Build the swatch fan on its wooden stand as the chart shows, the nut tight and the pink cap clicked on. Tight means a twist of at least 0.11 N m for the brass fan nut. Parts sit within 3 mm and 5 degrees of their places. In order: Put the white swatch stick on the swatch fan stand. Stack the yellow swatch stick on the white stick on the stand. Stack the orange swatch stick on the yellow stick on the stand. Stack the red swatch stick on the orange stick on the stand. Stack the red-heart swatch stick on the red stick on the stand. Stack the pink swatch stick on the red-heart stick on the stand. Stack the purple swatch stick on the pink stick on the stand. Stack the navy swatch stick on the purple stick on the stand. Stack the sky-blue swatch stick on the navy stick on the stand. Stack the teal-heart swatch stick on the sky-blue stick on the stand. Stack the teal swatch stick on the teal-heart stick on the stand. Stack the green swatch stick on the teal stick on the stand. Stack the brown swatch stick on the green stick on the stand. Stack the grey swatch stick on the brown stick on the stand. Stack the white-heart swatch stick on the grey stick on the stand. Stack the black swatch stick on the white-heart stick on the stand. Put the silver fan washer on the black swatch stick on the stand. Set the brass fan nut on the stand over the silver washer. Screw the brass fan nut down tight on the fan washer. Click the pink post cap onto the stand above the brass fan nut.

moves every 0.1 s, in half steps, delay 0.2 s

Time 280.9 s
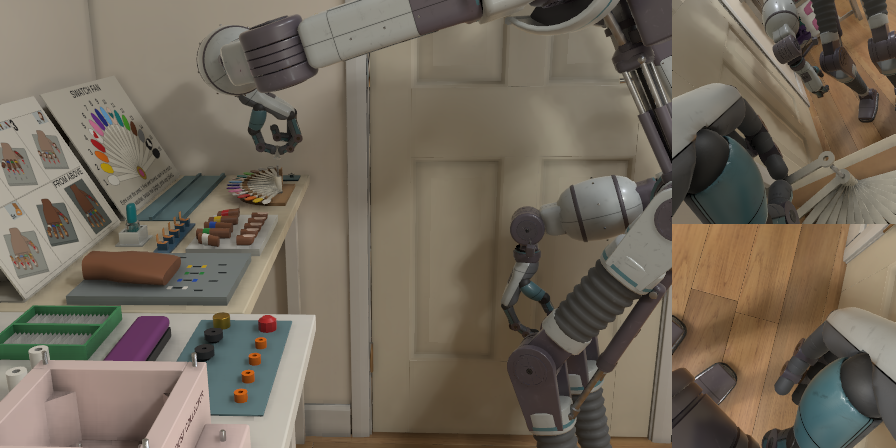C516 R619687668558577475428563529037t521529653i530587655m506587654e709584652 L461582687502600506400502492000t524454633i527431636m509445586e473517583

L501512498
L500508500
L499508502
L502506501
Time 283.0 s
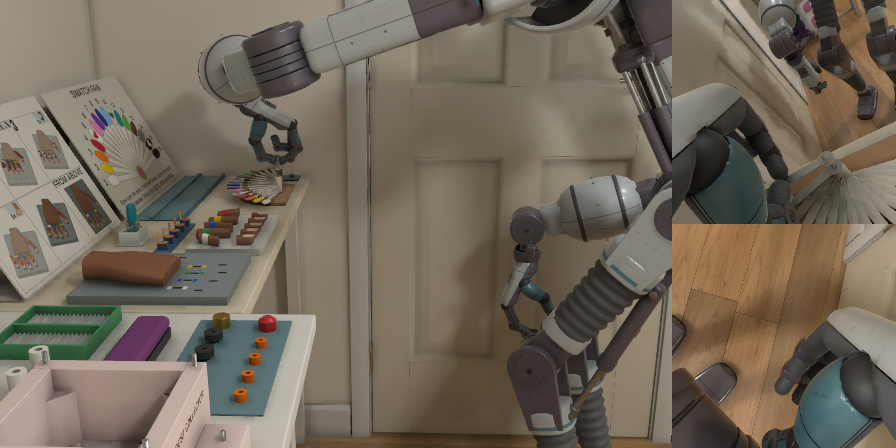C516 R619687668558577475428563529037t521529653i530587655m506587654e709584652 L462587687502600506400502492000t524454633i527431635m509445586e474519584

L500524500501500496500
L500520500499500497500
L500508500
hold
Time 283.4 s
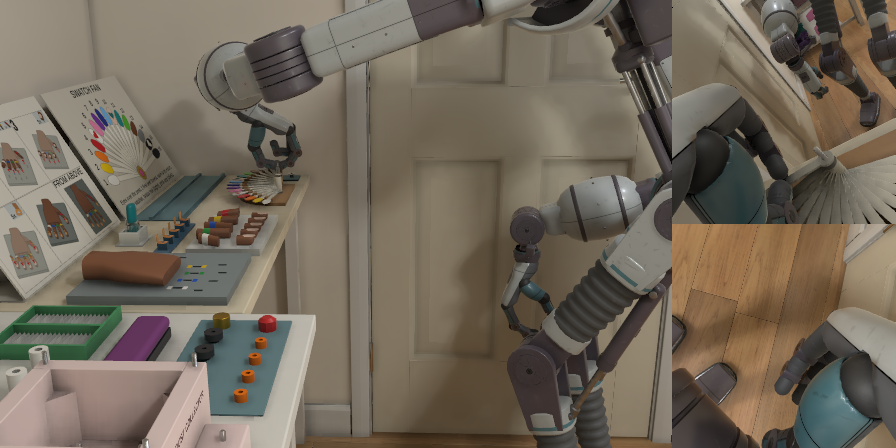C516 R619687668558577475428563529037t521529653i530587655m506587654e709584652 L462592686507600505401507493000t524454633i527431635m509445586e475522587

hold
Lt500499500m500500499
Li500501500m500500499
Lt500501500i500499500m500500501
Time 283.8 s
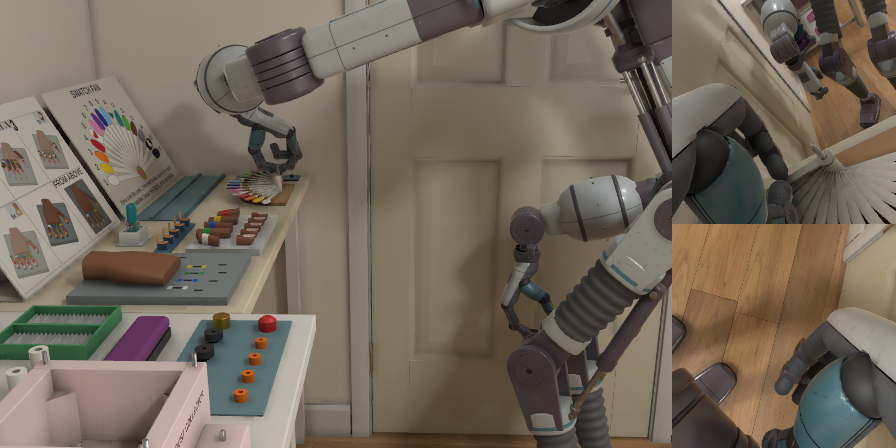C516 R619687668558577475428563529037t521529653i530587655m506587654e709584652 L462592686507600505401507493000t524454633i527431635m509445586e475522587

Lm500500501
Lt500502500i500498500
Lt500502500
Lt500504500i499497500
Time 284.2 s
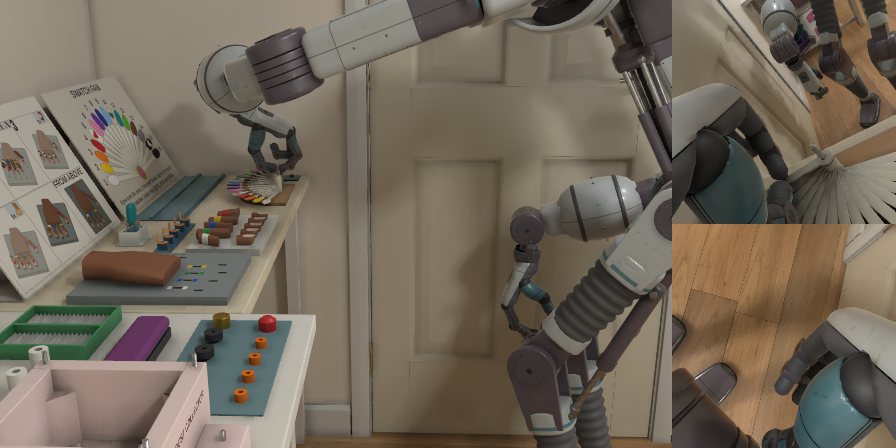C516 R619687668558577475428563529037t521529653i530587655m506587654e709584652 L462592686507600505401507492000t524455633i527430636m509445586e475522587

Lt500507500i499493500m500500502
Lt500509500i499490499m500500504
Li499492500m500500505
hold
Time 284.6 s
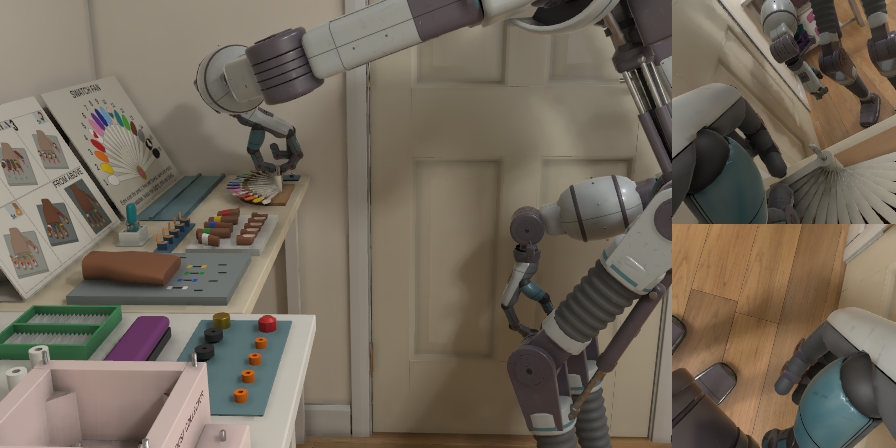C516 R619687668558577475428563529037t521529653i530587655m506587654e709584652 L462592686507600505401507492003t524459633i527426636m509445587e475522587

hold
L500498500m500500501
L500484500
L500466500e492480495
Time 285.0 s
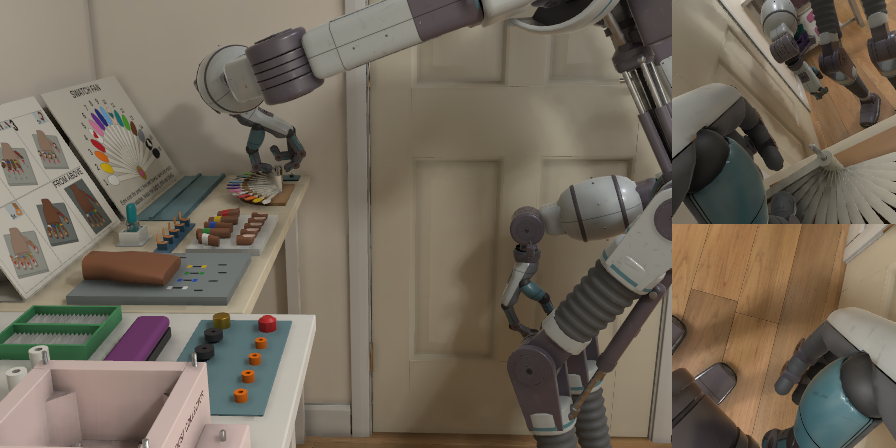C516 R619687668558577475428563529037t521529653i530587655m506587654e709584652 L462592686507600505401507492013t524466633i526418635m509445592e475522587

L501448503500496500500e490474489
L502442504500488500500e490476482
L500454507500478500500
L502474508498470499500
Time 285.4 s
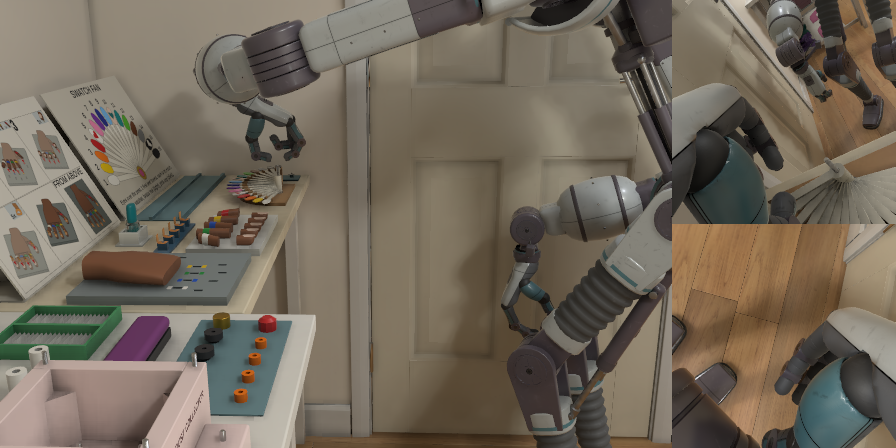C516 R619687668558577475428563529037t521529653i530587655m506587654e709584652 L462584687506600505401507490013t524466633i526418636m509445592e474519586

L504492512498464499500
L503498514500462500500
L501500513500462500500
L502500511500462500500e500500464
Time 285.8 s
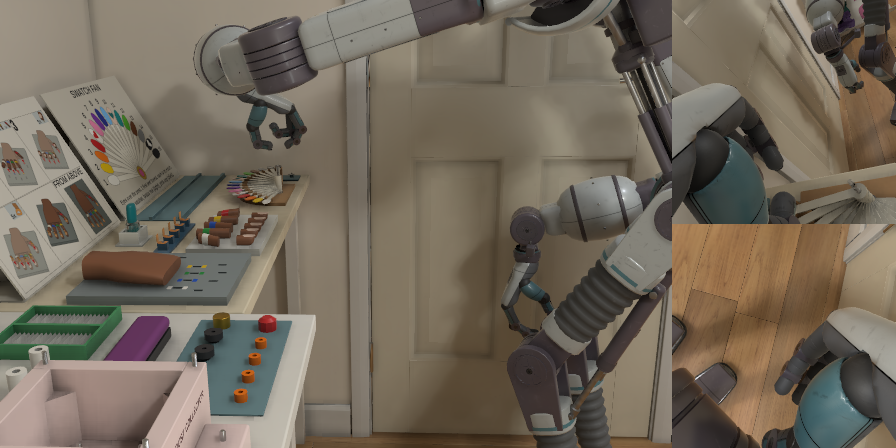C516 R619687668558577475428563529037t521529653i530587655m506587654e709584652 L462579690505600505407506464014t524466633i526418636m509445592e473518578

L502500511500462500500e500498464
L504500512500462500500e501500465
L503500514502462501500e503500466
L501502513502462501500e502500468
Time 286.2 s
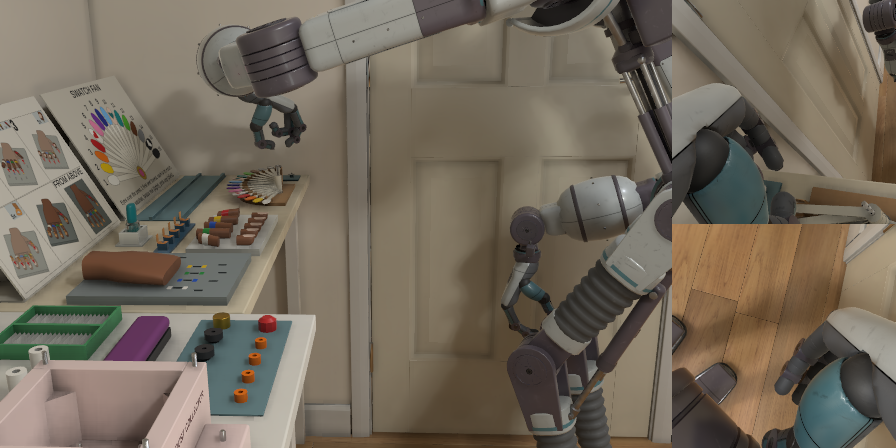C516 R619687667558577475428563529037t521529653i530587655m506587654e709584652 L463579692503600505419506442014t524466633i526418636m509445592e473518573

L502502511500462500500e501498469
L502502511500462500500
L503498514502462501500
L504502512500462500500
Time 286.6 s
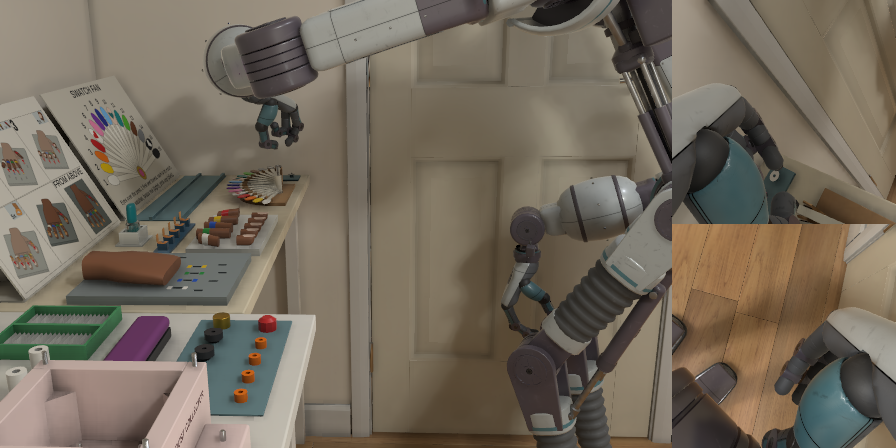C516 R619687667558577475428563529037t521529653i530587655m506587654e709584652 L463579695502600505439505421014t524466633i526418636m509445592e473517567

L504502512500462500500
L503502514500462500500
L503500514500462500500e498486484
L503502514500462500500e498486489
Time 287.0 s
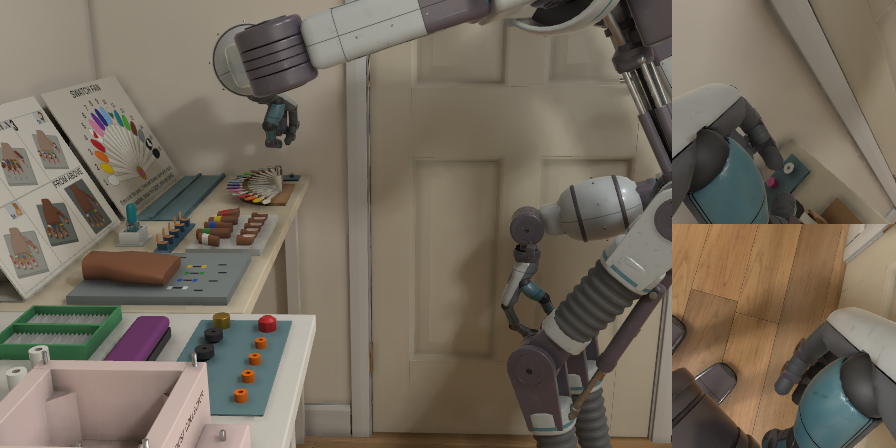C516 R619687668558577475428563529037t521529653i530587655m506587654e709584652 L464579698500600505464504407014t524466633i526418636m509445592e473516563

L501500513502462501500e498490492
L501500513500462500500
L503500514500462500500
L503502514499464502500
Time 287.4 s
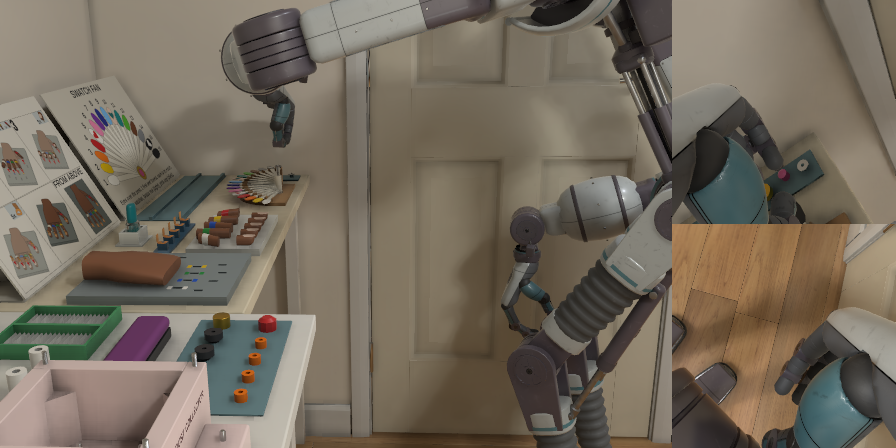C516 R619687668558577475428563529037t521529653i530587655m506587654e709584652 L464579701500600504492504400014t524466633i526418636m509445592e473514561

L504502512499464502500
L503500514500462500500
L501500513500462500500
L501500513499462502500
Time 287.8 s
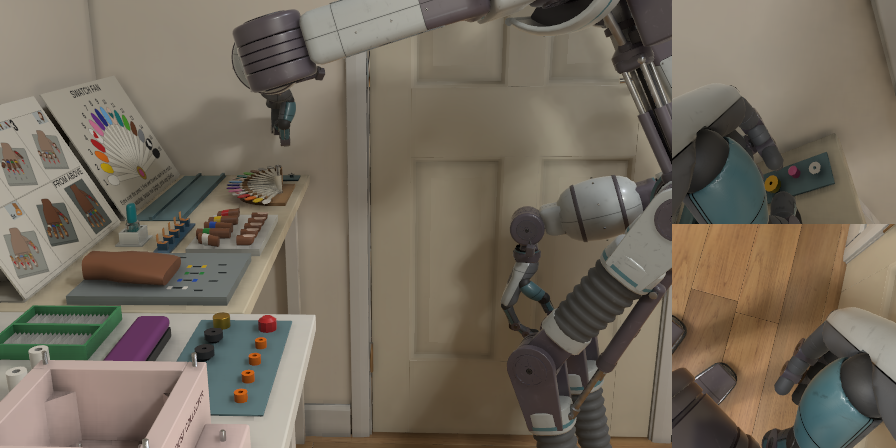C516 R619687668558577475428563529037t521529653i530587655m506587654e709584652 L464579704499600503519503402014t524466633i526418636m509445592e473515561

L501502513499462502500
L503502514500462500500e502516525
L503502514500462500500e502514530
L503504514499462502500
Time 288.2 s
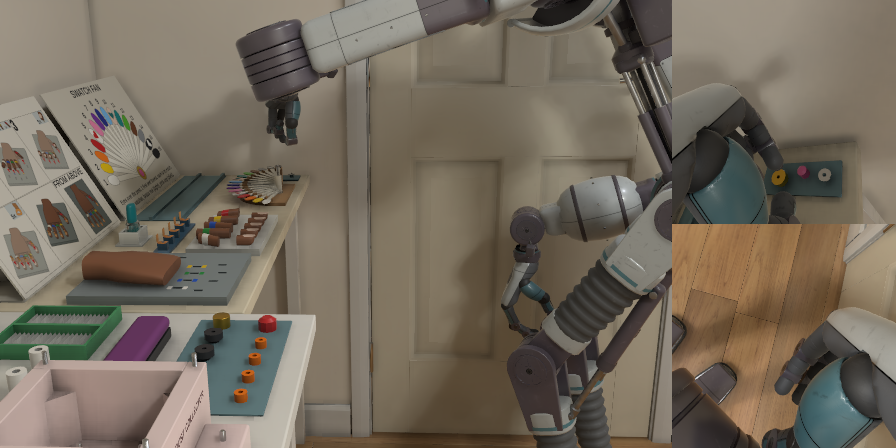C516 R619687668558577475428563529037t521529653i530587655m506587654e709584652 L465579707499600503546503411014t524466633i526418636m509445592e474519565

L504522519497464501500
L504542524497468501500
L505556525499480502500
L505560522499492502500
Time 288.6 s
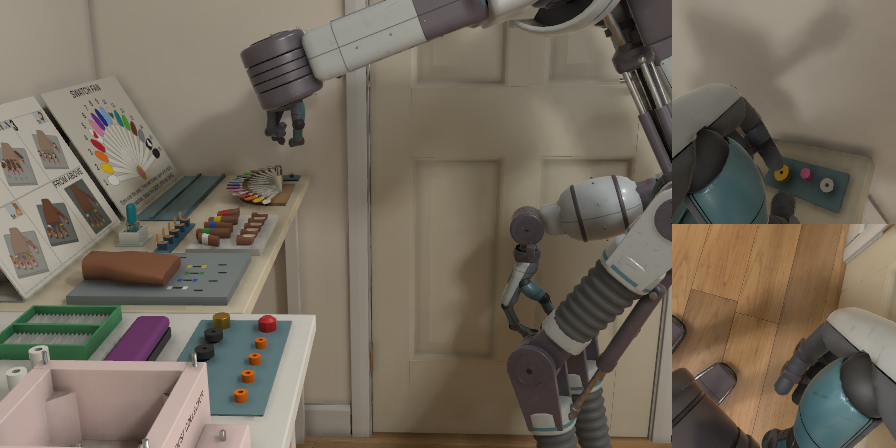C516 R619687667558577475428563529037t521529653i530587655m506587654e709584652 L465582710499600502569502427014t524466633i526418636m509445592e475523572

L503552514e509520520
L502536511
L499518504
L502508501
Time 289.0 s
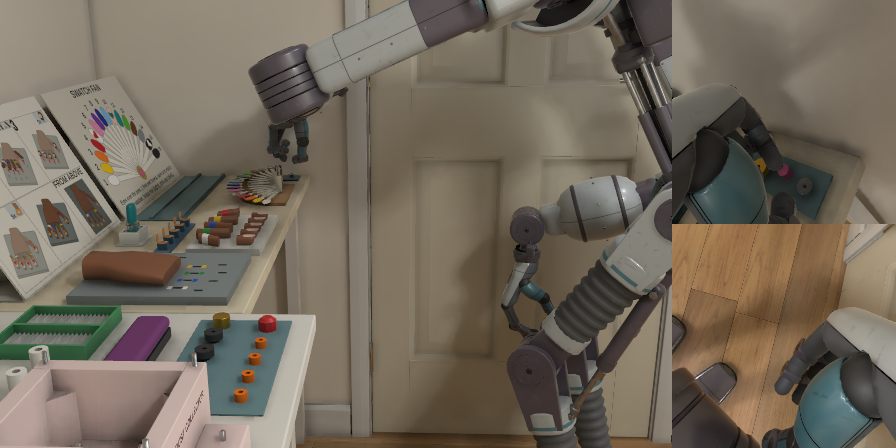C516 R619687668558577475428563529037t521529653i530587655m506587654e709584652 L466593714498600502573502432014t524466633i526418636m509445592e477530579

hold
hold
L503508507
L507516512
L505522510502500501500
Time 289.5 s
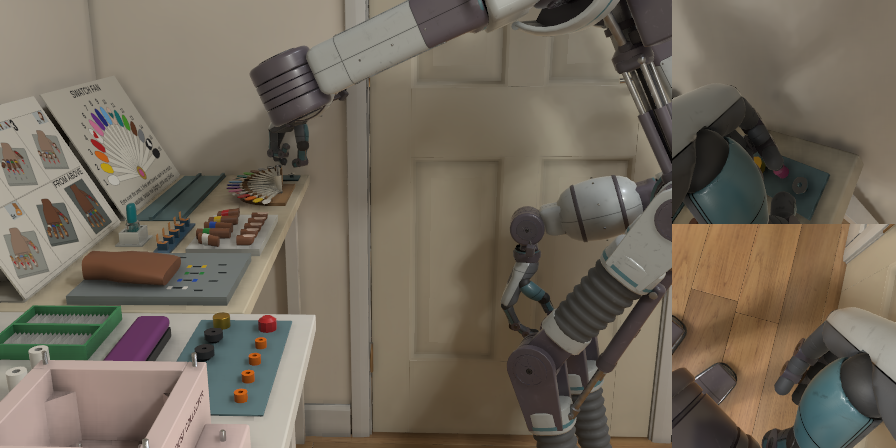C516 R619687668558577475428563529037t521529653i530587655m506587654e709584652 L466595715498600502573503432014t524466633i526418636m509445592e478531580

L500522507
L501520503
L500516500
L500510500
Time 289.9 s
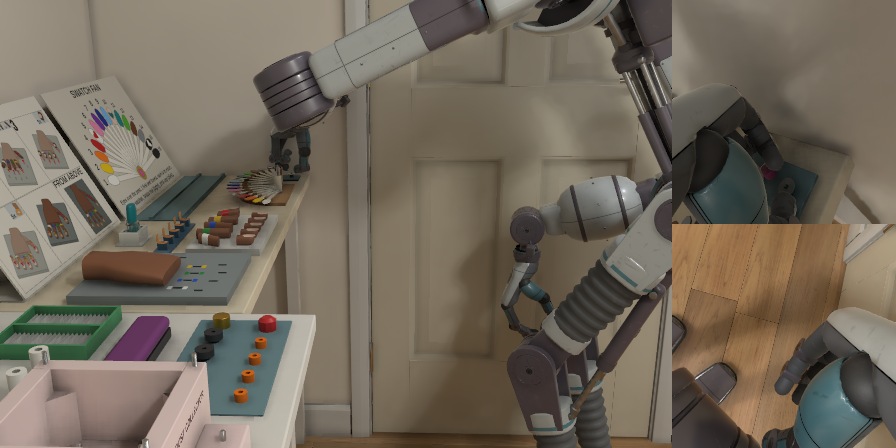C516 R619687668558577475428563529037t521529653i530587655m506587654e709584652 L467600717498600502573503432014t524466633i526418636m509445592e479533581

L500506500
hold
hold
hold
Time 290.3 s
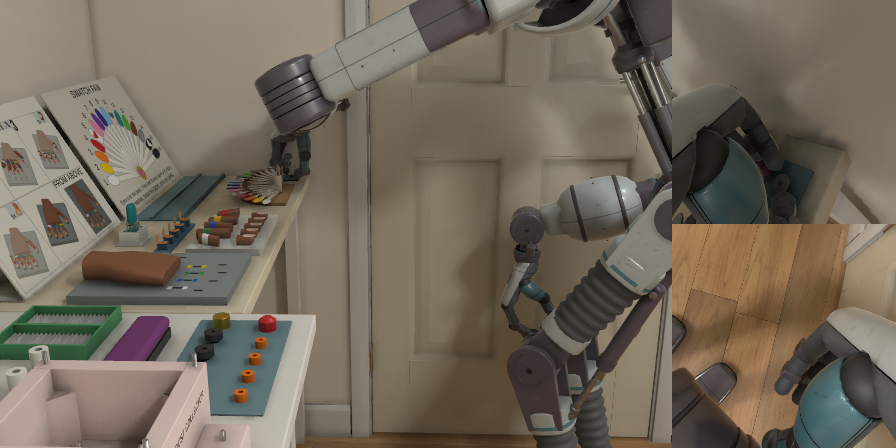C516 R619687668558577475428563529037t521529653i530587655m506587654e709584652 L467602717498600502573503432014t524466633i526418636m509445592e480534582

Lt500497501i500504500
Lt501496501i501505500
Li501505500
Lt500497500i501505500
Li501505500
Li500505500
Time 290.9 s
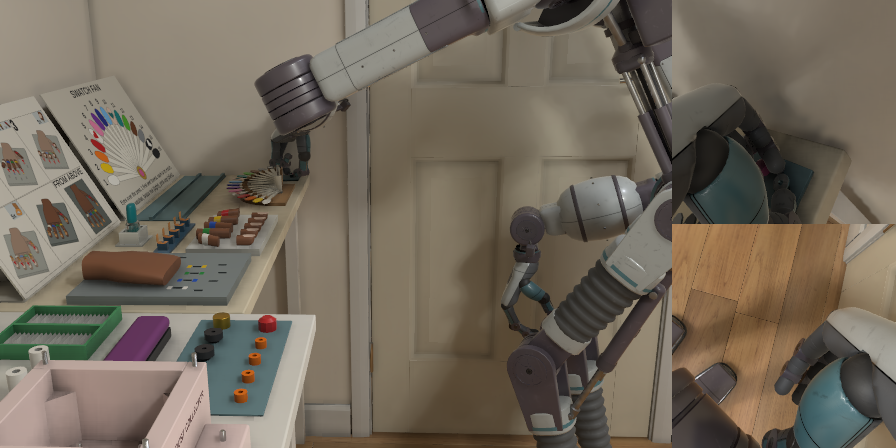C516 R619687668558577475428563529037t521529653i530587655m506587654e709584652 L467602717498600502573503432008t524462634i527423636m509445592e480535582

Lt500497500i500501500
Lt500496500
Lt500499499i500503499
Li500504498m500500497
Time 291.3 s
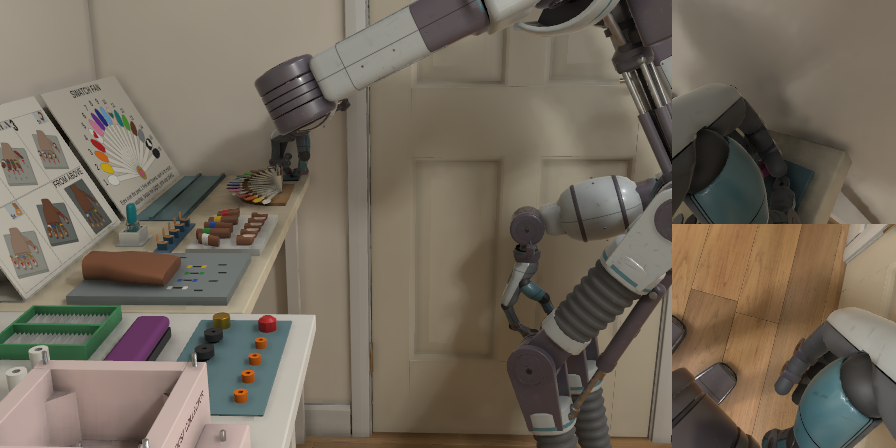C516 R619687668558577475428563529037t521529653i530587655m506587654e709584652 L467602717498600502573503432004t524460634i527427636m509445592e480534582

Lm500501496
L500502500m500500496
Lm500500496
Li500502500
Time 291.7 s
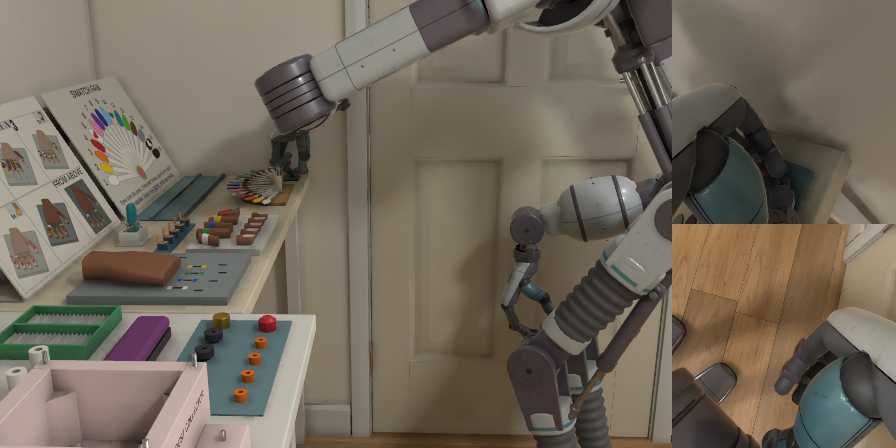C516 R619687668558577475428563529037t521529653i530587655m506587654e709584652 L467601717498600502573503432003t524460633i527428635m509445590e480534582

hold
L500496500
L500484500
L499468497t500498499i500503499e491480496
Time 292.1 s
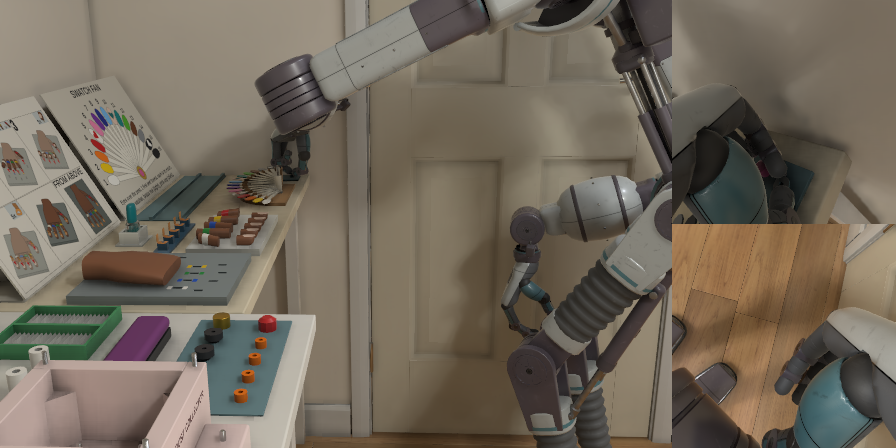C516 R619687668558577475428563529037t521529653i530587655m506587654e709584652 L467601717497600502573503432002t524460633i527428635m509445586e480534582

L500450493
L499438480500498500500
L494430465
L491434441498496499500t500498500e484462447
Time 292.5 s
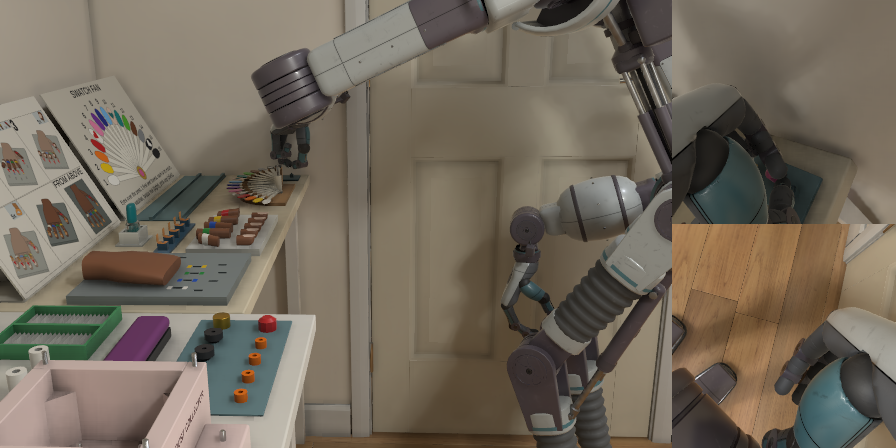C516 R619687668558577475428563529037t521529653i530587655m506587654e709584652 L467593716497600503573504432002t524459633i527429635m509445586e477530579

L487446417499492497500e489464426
L484462404500490500500e496472411
L484480396498490499500e505478405
L486492398498488499500e508480407
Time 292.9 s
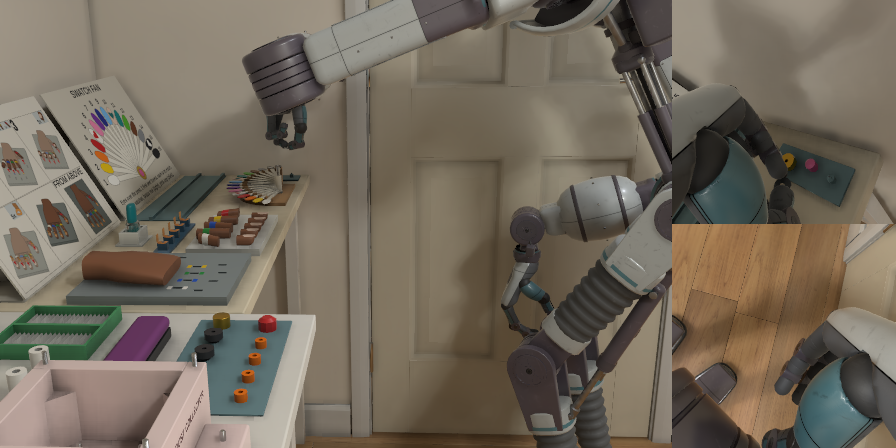C516 R619687668558577475428563529037t521529653i530587655m506587654e709584652 L465581705497600503576504435001t524459633i527430635m509445586e475524569

L486496405498490499500e512480412
L488506416498492499500e513486425
L489508433498494499500e513488439
L492516450498496499500e512494455
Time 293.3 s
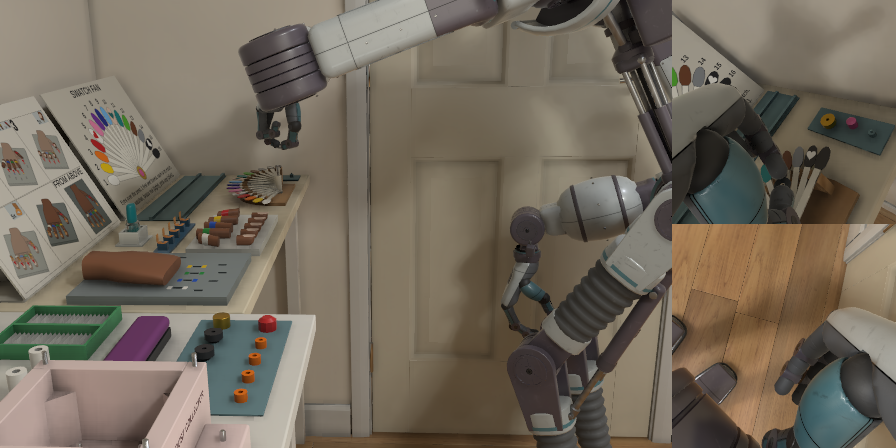C516 R619687667558577475428563529037t521529653i530587655m506587654e709584652 L462578683497600503580504441001t524459633i527430635m509445586e477520549

L495514468
L498516482
hold
hold
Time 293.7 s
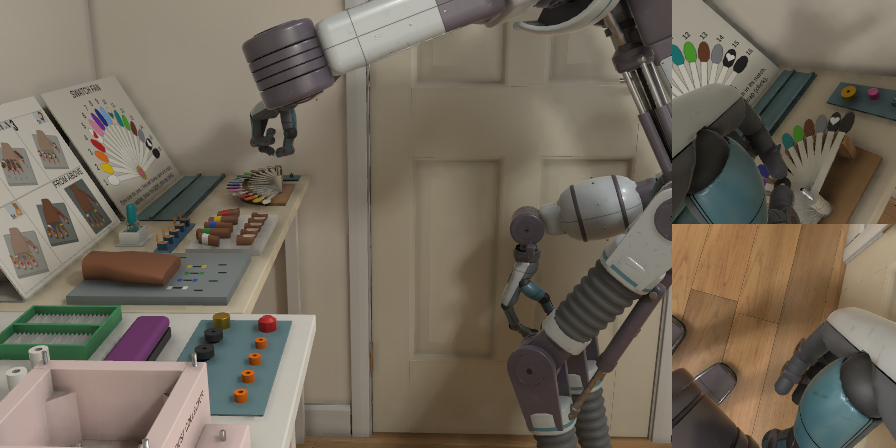C516 R619687668558577475428563529037t521529653i530587655m506587654e709584652 L460581671497600502582503443001t524459633i527430635m509445586e480518538

hold
L505500508
L507502514498500499500
L511508517
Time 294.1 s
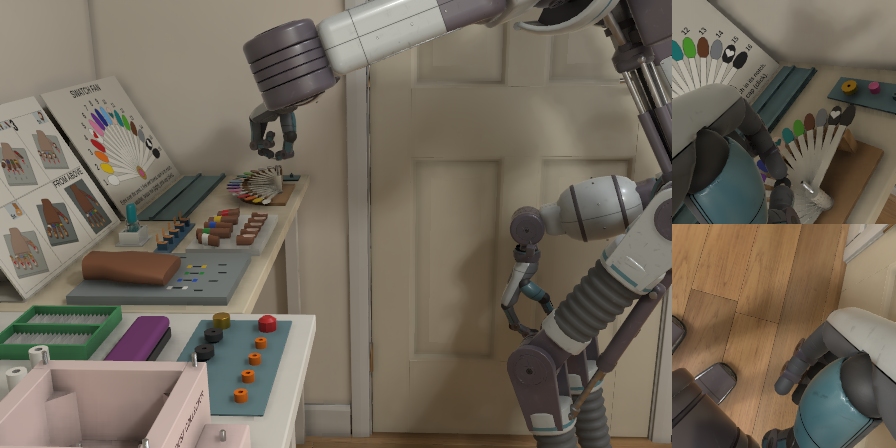C516 R619687668558577475428563529037t521529653i530587655m506587654e709584652 L460582670497600502582503443001t524459633i527430635m509445586e480518537

L513512516
L508514510
L501510503
L497508501t500497499
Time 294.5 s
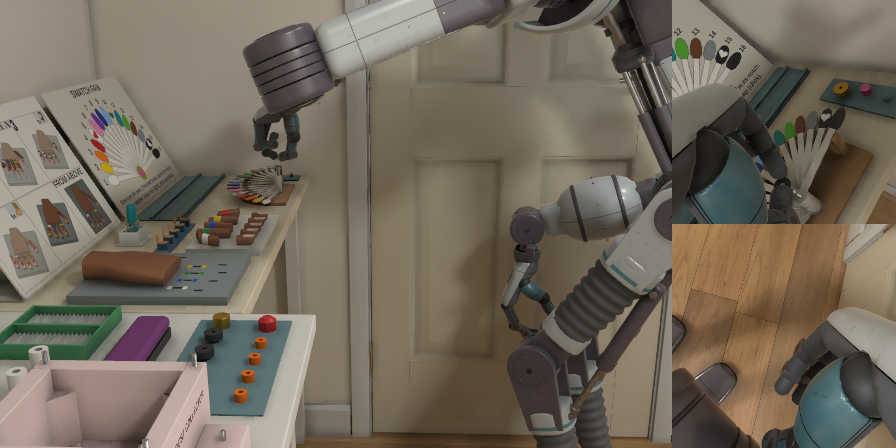C516 R619687668558577475428563529037t521529653i530587655m506587654e709584652 L462583673498600501582502443001t524459633i527430635m509445586e480520541

L497506501
L498504499
L498504499
L498506499
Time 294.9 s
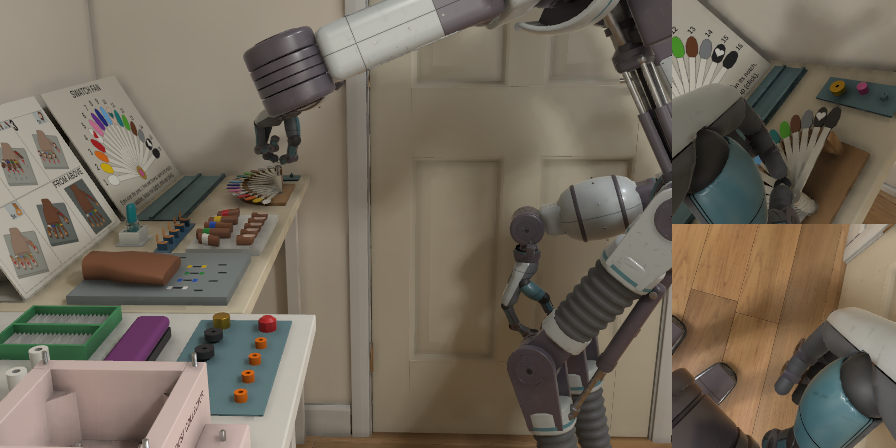C516 R619687667558577475428563529037t521529653i530587655m506587654e709584652 L462585674498600501582502443001t524459633i527430635m509445586e480521542

L498506499
L500508500
L500512500
L502516501
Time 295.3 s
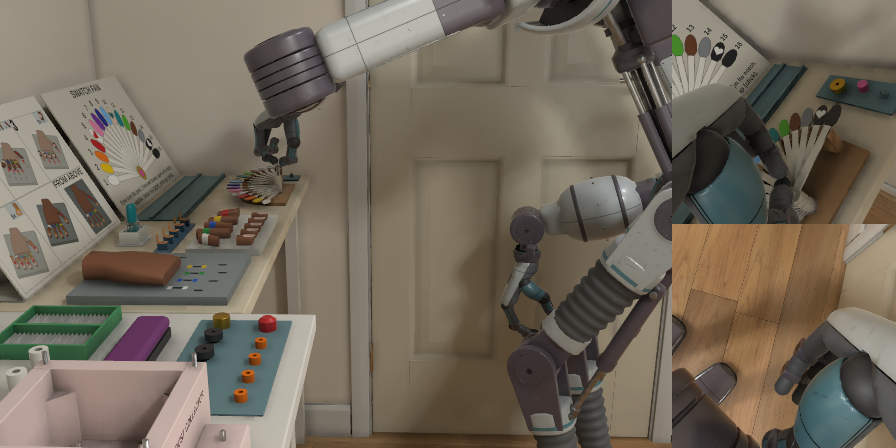C516 R619687668558577475428563529037t521529653i530587655m506587654e709584652 L462586674498600501582502443001t524459633i527429635m509445586e480522542

L502514501
L500514500
L500512500
L502510501e499498502
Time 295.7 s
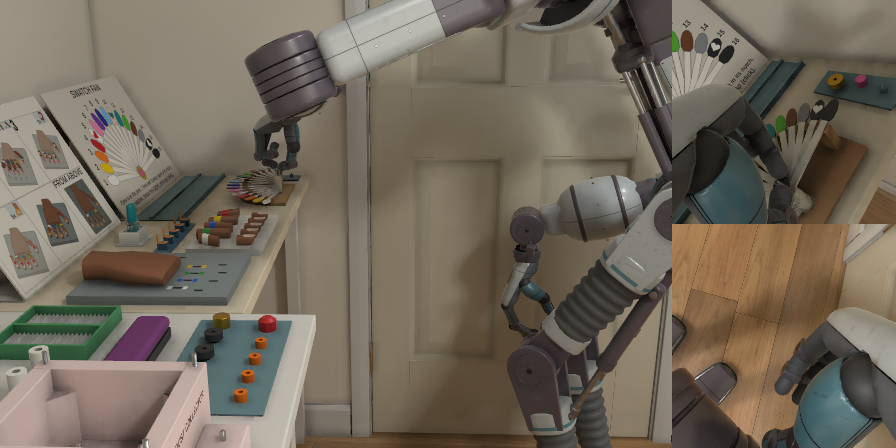C516 R619687668558577475428563529037t521529653i530587655m506587654e709584652 L462589674498600501582502443001t524459633i527429635m509445586e480523542

L502506501
L500504500
L500502500
hold
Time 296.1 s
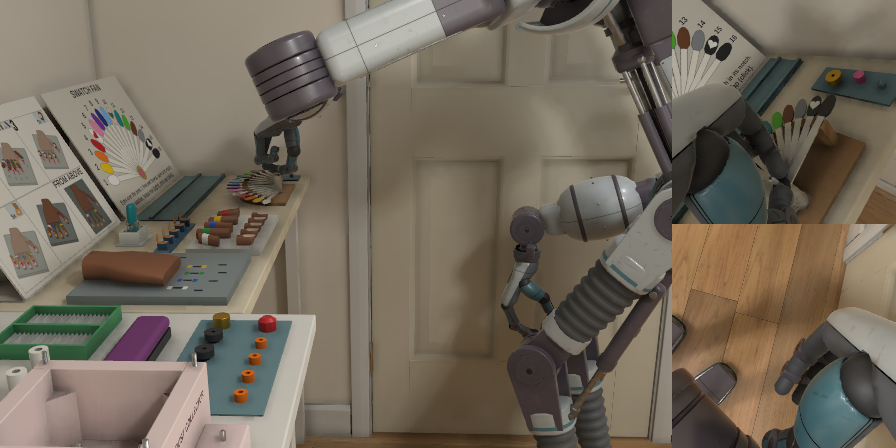C516 R619687668558577475428563529037t521529653i530587655m506587654e709584652 L462591674498600501582502443001t523459633i527429635m509445586e480523542

hold
Lt501499500i500501500
Lt500499500i500501500
Lt500501500i500499500
hold
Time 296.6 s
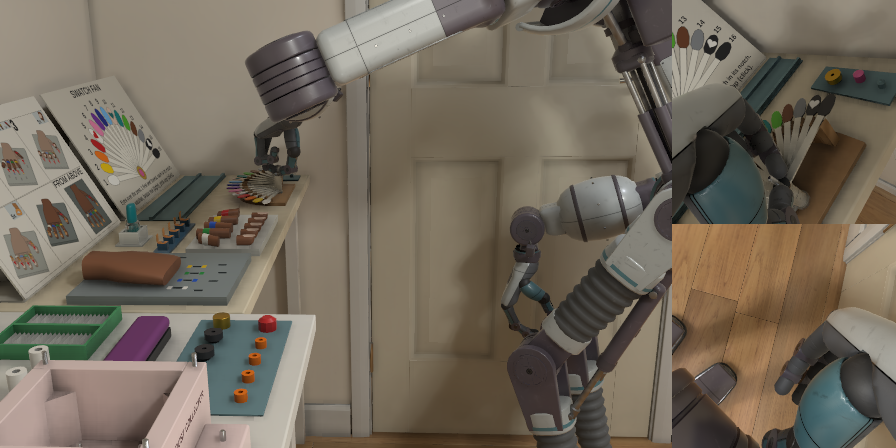C516 R619687668558577475428563529037t521529653i530587655m506587654e709584652 L462591674498600501582502443001t524459633i527429636m509445586e481523542

Lt500502500i500498500
Lt500502500i500498500
Lt500505500i499493500m500500503
Lt501508501i499491500m500500505
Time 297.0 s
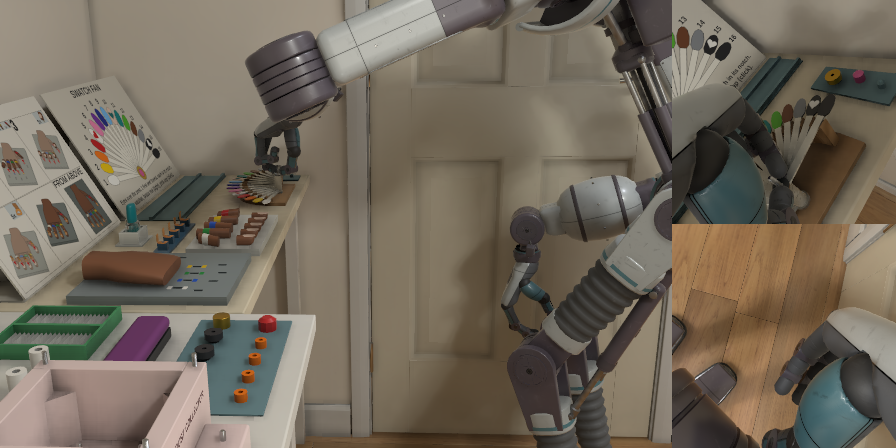C516 R619687668558577475428563529037t521529653i530587655m506587654e709584652 L462591674498600501582502443003t523460633i527428636m509445586e481523542

Lt501508500i499490499m500500505
Lt500504500m499500504
hold
Lt500499500m500500501
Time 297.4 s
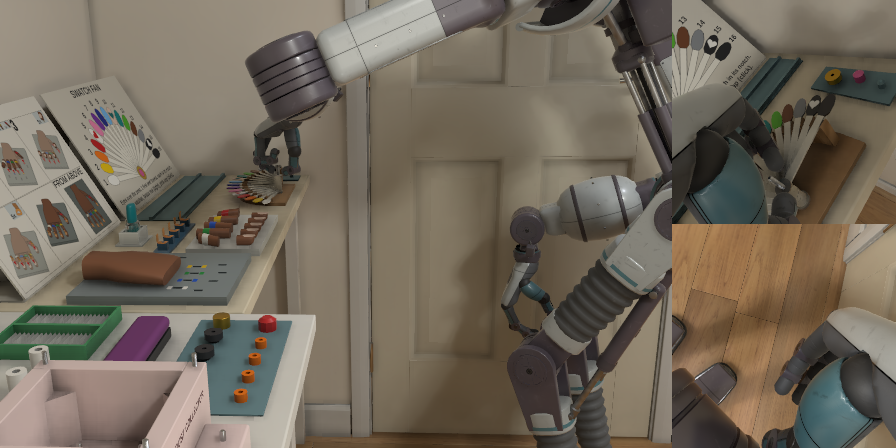C516 R619687668558577475428563529037t521529653i530587655m506587654e709584652 L462591674498600501582502443015t524467634i526419635m509446591e481523542

L500492500
L500478500
L499462504
L497452512500498500500
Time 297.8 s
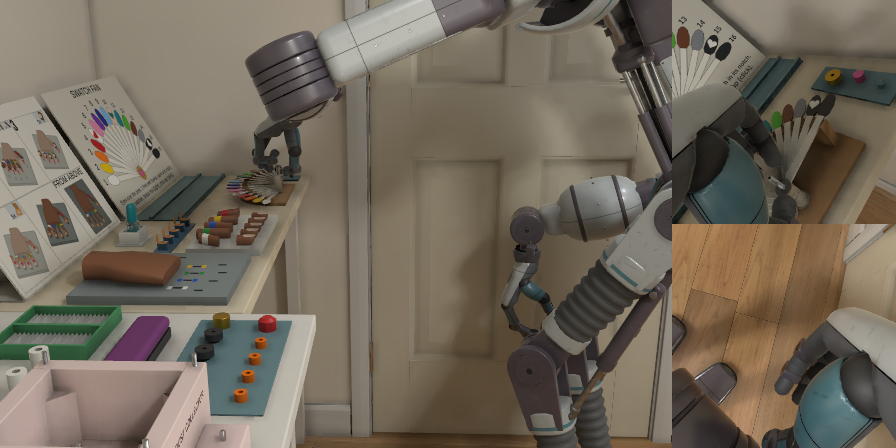C516 R619687668558577475428563529037t521529653i530587655m506587654e709584652 L462591674498600501582502443017t524468634i526416635m509446593e480523542

L491454532500494500500
L481464559501490498500e481496566
L475478582498488499500e479502591
L470492593498486499500e483512606
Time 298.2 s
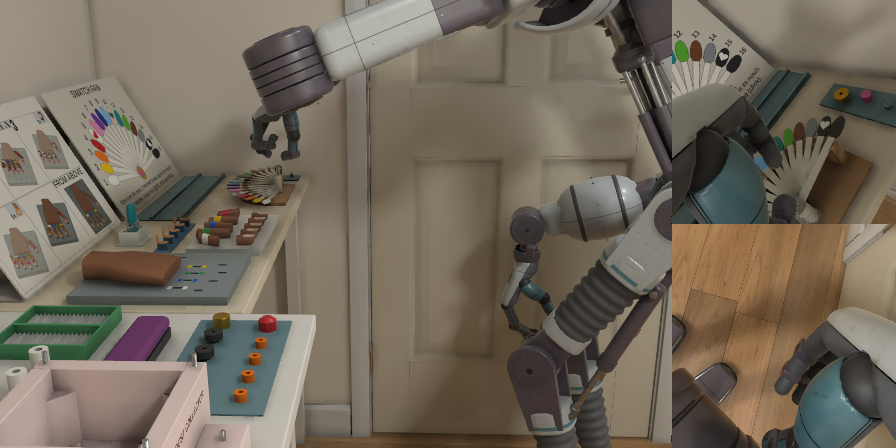C516 R619687667558577475428563529037t521529653i530587655m506587654e709584652 L461581677498600502584503445017t524468634i526416635m509446593e479521545

L470502597498484499500e490516610
L470510597500484500500e497516610
L473522590500488500500e504518600
L478542574500490500500e510524583
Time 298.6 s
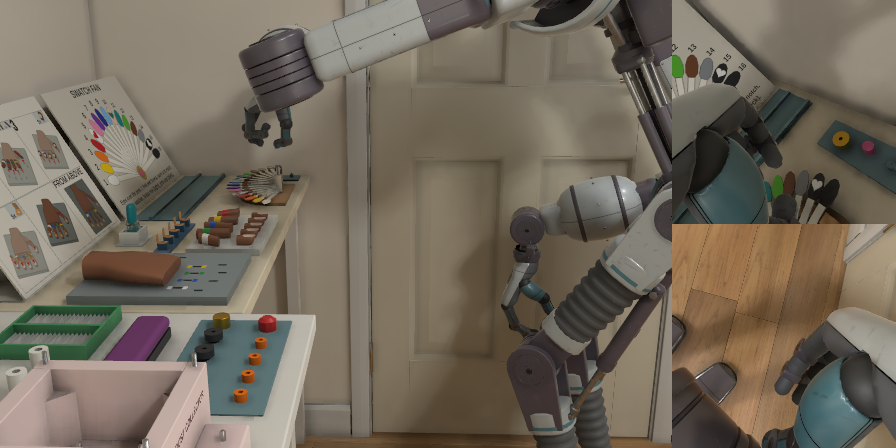C516 R619687668558577475428563529037t521529653i530587655m506587654e709584652 L455579696500600501589501454017t524468634i526416635m509446593e475523566

L484554554501494503500e513526561
L490556534e512524536
L494550517
L496540509
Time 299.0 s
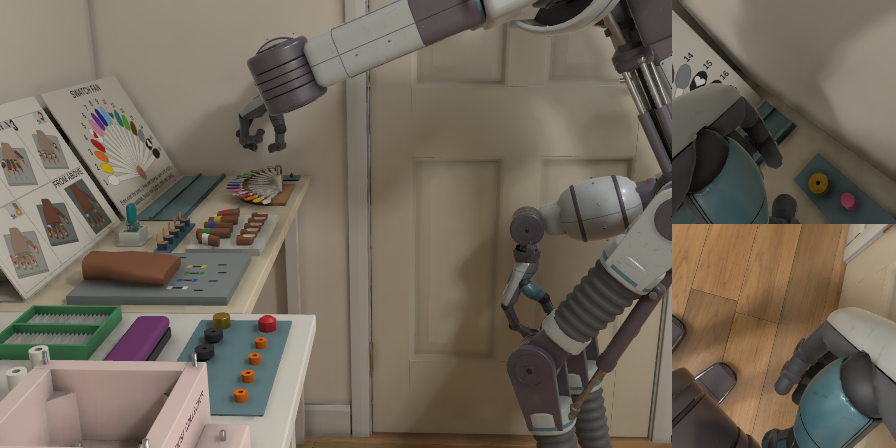C516 R619687668558577475428563529037t521529653i530587655m506587654e709584652 L450586713500600500592500461017t524468634i526416635m509446593e477527585

L498526506
hold
hold
hold
